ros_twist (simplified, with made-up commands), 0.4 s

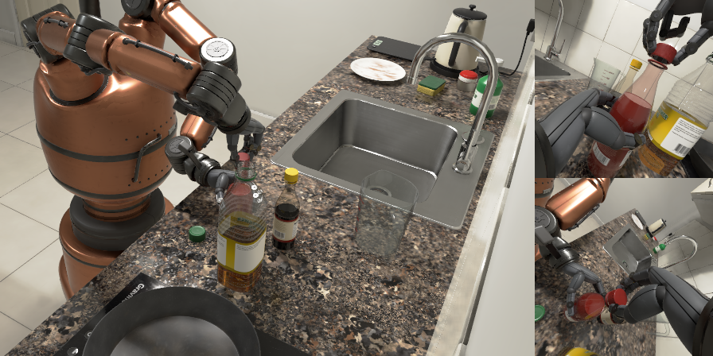R 602 -261 206, 0 0 -100, 11 99 0, 21, tips 12 22 104, 19 56 105, 4 56 105, -8 36 47. L 604 -263 91, 63 -76 -17, -78 -62 -13, 52, tips 13 -7 105, 18 -71 105, 4 -71 105, -11 -69 102. Camera 1020 -1023 780, -35 74 -58, 88 47 7

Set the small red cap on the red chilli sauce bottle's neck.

right_twist: {linear: {x: 0.002, y: -0.001, z: 0.000}, angular: {x: 0.00, y: -0.01, z: -0.64}}
right_gripper: {position: 0.007}
right_thumb: {thumb_x: 0.000, thumb_y: 0.000, thumb_z: 0.000}
right_index: {index_x: 0.000, index_y: 0.000, index_z: 0.000}
right_middle: {middle_x: 0.000, middle_y: 0.000, middle_z: 0.000}
right_ring: {ring_x: 0.000, ring_y: 0.000, ring_z: 0.000}
left_twist: {linear: {x: 0.000, y: 0.000, z: 0.000}, angular: {x: 0.00, y: 0.00, z: 0.00}}
left_gripper: {position: 0.037}
left_thumb: {thumb_x: 0.000, thumb_y: 0.000, thumb_z: 0.000}
left_index: {index_x: 0.000, index_y: 0.000, index_z: 0.000}
left_middle: {middle_x: 0.000, middle_y: 0.000, middle_z: 0.000}
left_ring: {ring_x: 0.000, ring_y: 0.000, ring_z: 0.000}
